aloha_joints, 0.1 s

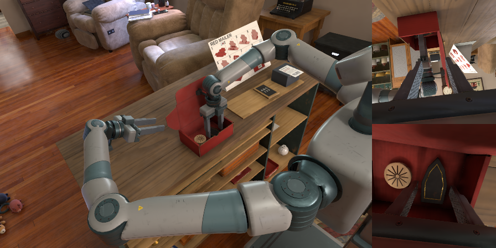R joints 101 14 -110 93 -80 72 -103, 600 -3 29, 0 0 -100, -1 -100 0, 70. L joints 88 58 -85 80 149 -72 102, 656 261 204, 0 -89 -45, 100 0 0, 51. Torso joints 586. Base. Camera -42 589 863, 62 -42 -66, -63 -77 -10
[1.529, 1.008, -1.491, 1.390, 2.600, -1.249, 1.780, 0.40, 1.757, 0.238, -1.921, 1.628, -1.400, 1.256, -1.804, 0.55, 0.586, 0.000, 0.000, 0.000]

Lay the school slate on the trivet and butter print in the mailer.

[1.529, 1.008, -1.491, 1.391, 2.599, -1.248, 1.781, 0.40, 1.843, 0.276, -1.862, 1.643, -1.320, 1.341, -1.836, 0.55, 0.586, 0.000, 0.000, 0.000]
